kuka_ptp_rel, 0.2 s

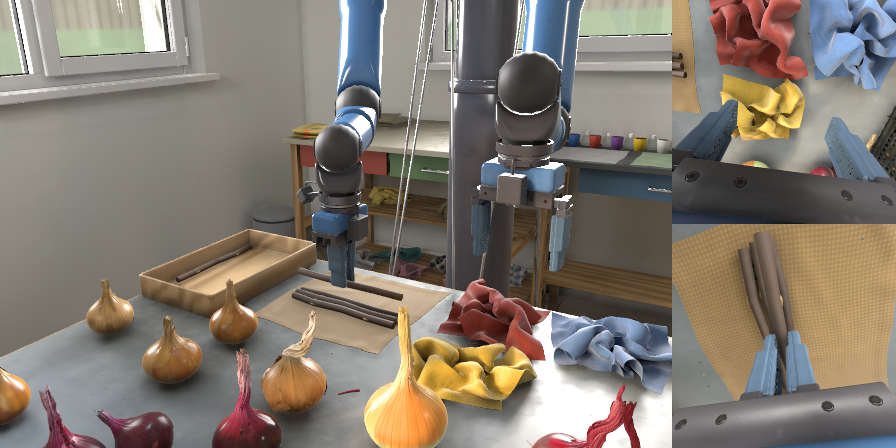R joints -29 26 67 0 -93 -61, 526 32 55, 0 0 -100, -100 0 0, 12. L joints 15 21 95 0 -115 -15, 531 333 162, 0 0 -100, 0 100 0, 94. Torso joints 696. Base. Camera 1262 589 452, -75 -58 -31, -60 80 -3

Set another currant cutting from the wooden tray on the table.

R: PTP_REL {A1 -0.21, A2 0.48, A3 -4.02, A4 -0.01, A5 3.54, A6 0.21}
R: GRIP(9.3)
